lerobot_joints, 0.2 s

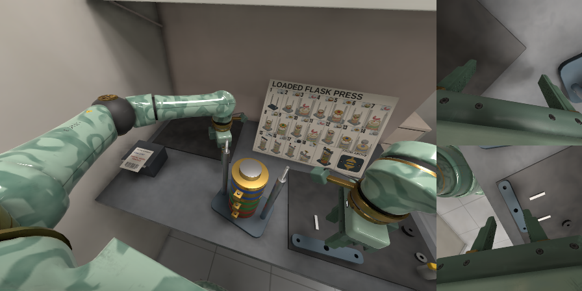R joints 107 44 -106 132 -117 94 -26, 340 -157 150, -2 0 -100, 100 -8 -2, 48. L joints 82 32 -88 80 109 -100 23, 542 193 63, 0 2 -100, -83 -55 -1, 110. Torso joints 360. Base. Camera 133 31 538, 64 27 -72, 39 -92 0
{"right_j1.pos": 106.6, "right_j2.pos": 43.6, "right_j3.pos": -106.3, "right_j4.pos": 131.9, "right_j5.pos": -117.3, "right_j6.pos": 93.6, "right_j7.pos": -26.5, "right_grip.pos": 44, "left_j1.pos": 81.9, "left_j2.pos": 31.9, "left_j3.pos": -87.8, "left_j4.pos": 79.6, "left_j5.pos": 109.3, "left_j6.pos": -100.5, "left_j7.pos": 22.8, "left_grip.pos": 100, "t1.pos": 360.0, "forward.pos": 0.0, "left.pos": 0.0, "turn_left.pos": 0.0}

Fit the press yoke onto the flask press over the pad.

{"right_j1.pos": 103.8, "right_j2.pos": 47.8, "right_j3.pos": -112.1, "right_j4.pos": 133.2, "right_j5.pos": -122.7, "right_j6.pos": 89.0, "right_j7.pos": -35.5, "right_grip.pos": 44, "left_j1.pos": 81.9, "left_j2.pos": 31.9, "left_j3.pos": -87.8, "left_j4.pos": 79.6, "left_j5.pos": 109.3, "left_j6.pos": -100.5, "left_j7.pos": 22.8, "left_grip.pos": 100, "t1.pos": 360.0, "forward.pos": 0.0, "left.pos": -0.2, "turn_left.pos": 0.0}
